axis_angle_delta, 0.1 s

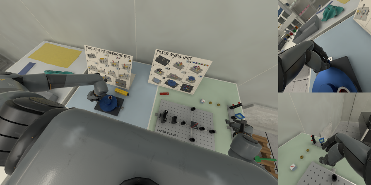R 379 -492 162, 63 11 -77, 16 -99 0, 29, tips 17 24 124, 26 69 125, 6 70 124, -13 41 67. L 310 432 59, 1 0 -100, 28 -96 0, 14, tips 17 -29 124, 25 -58 125, 6 -60 125, -13 -41 62. Base. Head 17 62. Camera 112 19 748, 45 14 -88, 29 -96 0

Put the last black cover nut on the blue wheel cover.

right position: -0.1 0.0 0.0; gripper: 2.9; thumb: 0.0 -0.1 0.0; index: 0.0 0.0 0.0; middle: 0.0 0.1 0.0; ring: 0.0 0.0 -0.1
left position: -0.2 -0.1 0.1; rotation: 0.00 0.00 -1.00 7.5; gripper: 0.0; thumb: 0.0 -0.6 -0.1; index: 0.0 0.3 -0.1; middle: 0.0 0.2 -0.1; ring: 0.0 0.0 0.0
base: 0.0 0.0 0.0
